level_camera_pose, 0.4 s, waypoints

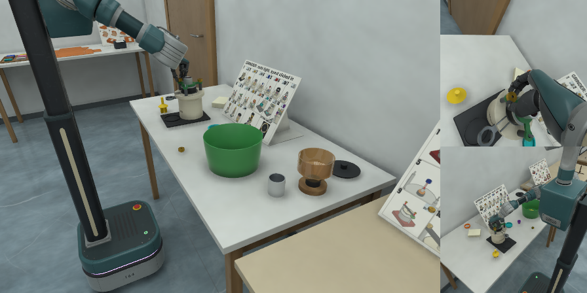R -219 394 1445, -1 100 -1, 59 1 81, 18, tips 15 31 124, 24 64 125, 6 64 125, -10 43 56, -22 42 51. Base. Camera 1333, -2 48 88, 100 4 0
R445598611499600499559501581018t500500500i500500500m500500500r500500500l500500500 B500500500

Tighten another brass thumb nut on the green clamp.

R445599612500600498598500518003t502518494i499492498m500491497l501499501 B500500501
